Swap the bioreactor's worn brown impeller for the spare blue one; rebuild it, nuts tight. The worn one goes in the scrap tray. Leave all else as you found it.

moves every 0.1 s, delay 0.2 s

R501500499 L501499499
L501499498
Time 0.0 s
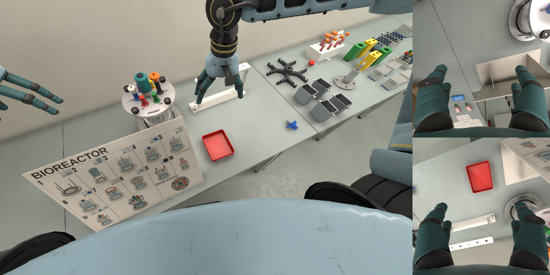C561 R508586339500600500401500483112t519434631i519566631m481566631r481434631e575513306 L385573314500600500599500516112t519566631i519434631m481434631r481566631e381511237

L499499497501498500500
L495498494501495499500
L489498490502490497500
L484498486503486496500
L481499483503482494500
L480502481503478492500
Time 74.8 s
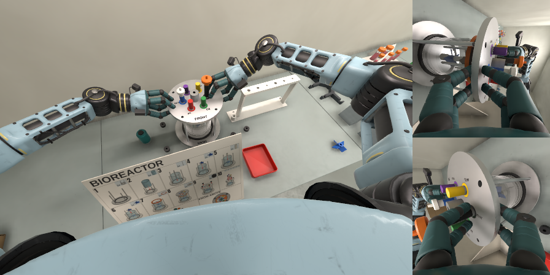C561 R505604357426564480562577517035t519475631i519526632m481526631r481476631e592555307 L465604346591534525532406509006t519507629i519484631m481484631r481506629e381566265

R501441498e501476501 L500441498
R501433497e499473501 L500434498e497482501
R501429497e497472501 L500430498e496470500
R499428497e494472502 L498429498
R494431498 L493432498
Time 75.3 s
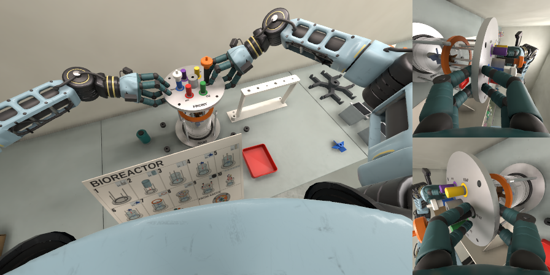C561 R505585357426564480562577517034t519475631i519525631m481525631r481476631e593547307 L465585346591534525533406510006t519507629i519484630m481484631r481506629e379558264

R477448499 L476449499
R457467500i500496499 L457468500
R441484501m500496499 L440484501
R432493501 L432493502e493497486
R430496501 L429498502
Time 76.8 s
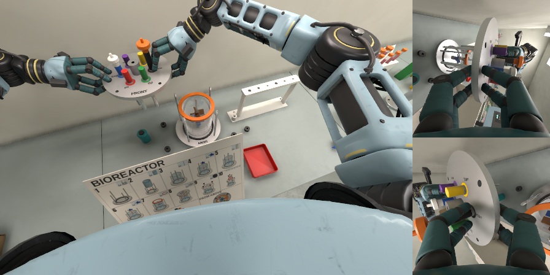C561 R462584359426564479562577517035t519475631i519526631m481526631r481476631e560549318 L422585348591533525532406509006t519506629i519484630m481484631r481506629e377558258

R502539497m500495499 L501540497i500540472m500541470r500467476
R502526498 L502527497
R503517497i500494499m500494499 L502517497
R503509497i500494498 L502509498
L502503498
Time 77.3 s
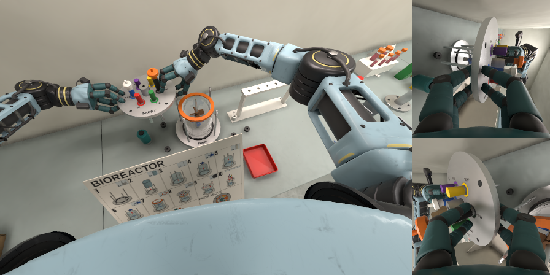C561 R462603359426564479561577517036t519475631i519526632m481526631r481476631e559557318 L422603348591533525532406509006t519506629i519484630m481484631r481507629e379564260

R502500498i500494498
hold
hold
hold
hold
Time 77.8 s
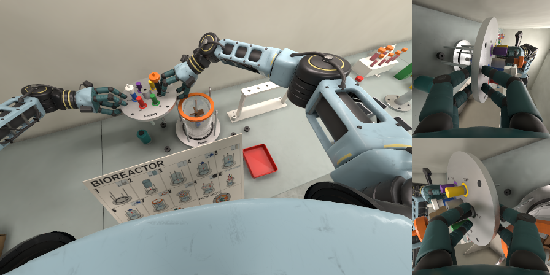C561 R462605359426564479562577517034t519475631i519525631m481525631r481476631e558558318 L422606348591534525532406509006t519507629i519484630m481484631r481507629e379564260

hold
Ri500495499m500494498 L502497498
L503496497
hold
Rm500495499 Lt500478487r500467477
L503497498
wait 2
R502499498
R504501498
R512502500i500495500
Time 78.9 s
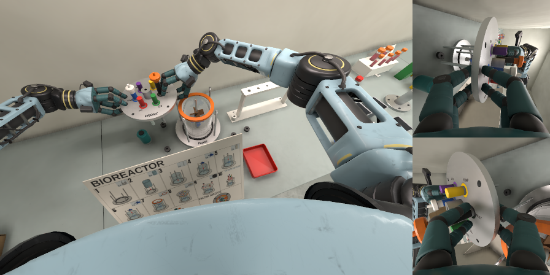C561 R462605359426564479562577517034t519475631i519525631m481525631r481476631e558558318 L422605348591534525532406510006t519507629i519484630m481484631r481507630e379564260

R521499503
R528489505i500497500m500497500
R532478505501502498500i500499500m500500501
R532472499502509489500i500501500m500501501
R530473492504518477500i500501499m500501500 Li500540471m500542469
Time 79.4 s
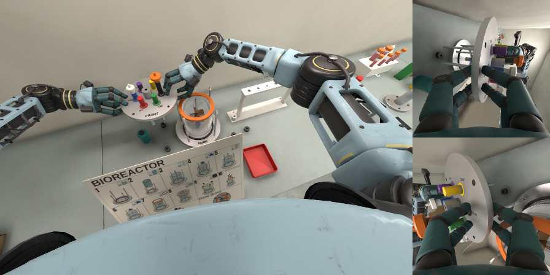C561 R468605361426564480562577518031t519475631i519522631m481522631r481476631e564557318 L422605348591534525532406509006t519507629i519485630m481485631r481507630e379564260

R528479483503527466500i500503500m500503500
R526485479502533458500i500503500
R526489478499536454500
R526491480496537453500e453440490
R524492484493534458500
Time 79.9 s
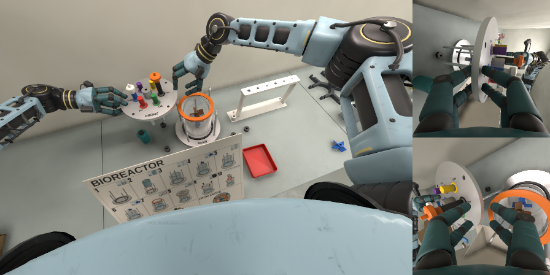C561 R478597357451587499587549498033t519475631i519524631m481524631r481476631e568534316 L422605348591534525532406509006t519507629i519485630m481485631r481507630e379564261

R520493487493528465500 L501497499500500501500
R514494491494519477500 L501497499
hold
R504498496
hold
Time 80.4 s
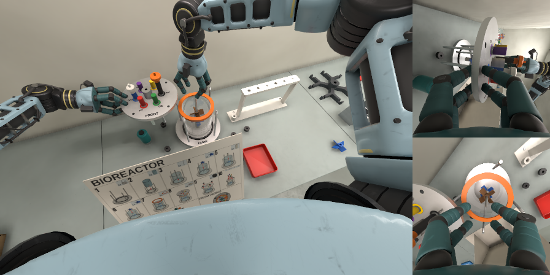C561 R487594352497600501592503460034t519475631i519525631m481525631r481476631e554522313 L422605348591534525532406509006t519507629i519485630m481485631r481507630e379564261

R502499498500500499500
hold
hold
hold
hold
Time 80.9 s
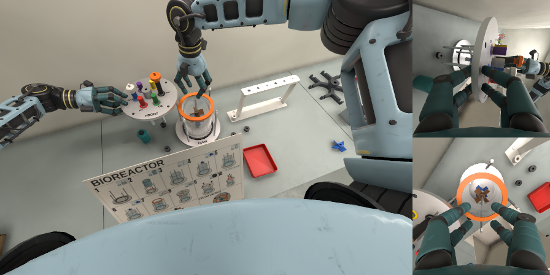C561 R487594352500600500591500459034t519475631i519525631m481525631r481476631e552522313 L422605348591534525533406509006t519507629i519485630m481485631r481507630e379564260

R503500498 Lt500478488m500542468r500468478
hold
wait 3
R502503499500510500500t500506499i500496500m500495500r500504500
R502507499500521500500
R502514499500536500500t500506500i500496500m500495500
